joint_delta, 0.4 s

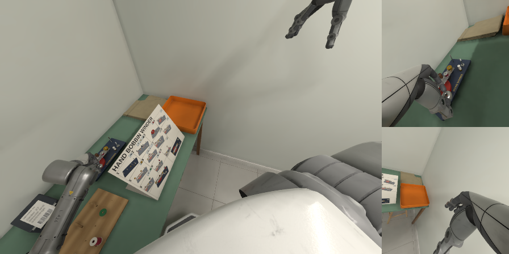R joints -28 91 75 112 101 -98 20, 384 -584 615, 0 0 -100, 100 0 0, 104, tips 9 -10 133, 25 112 135, 7 113 135, -11 113 131. L joints 12 32 -26 112 12 -75 49, 592 272 91, 1 -11 -99, -99 -16 1, 9, tips 17 -33 123, 18 -69 123, 7 -48 68, -11 -47 60. Torso joints 841. Base. Camera 123 -36 736, 59 -29 -76, -45 -90 0

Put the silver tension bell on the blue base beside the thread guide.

R500499501501501499501500 L628432472338494523499491t499493497i501507497m500500500r500500500 B500500500
